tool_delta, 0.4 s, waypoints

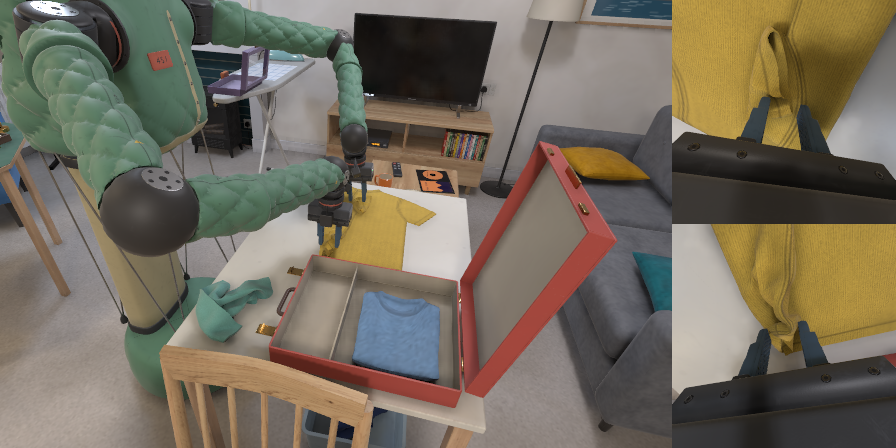R 3 630 831, 0 100 -1, 97 0 -24, 35. L 95 644 1101, 11 99 -3, -96 12 24, 35. Base. Camera 668, 2 57 82, 100 -3 0

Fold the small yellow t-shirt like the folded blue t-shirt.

R500500500500501499488 L500500500501500500488 B500500500
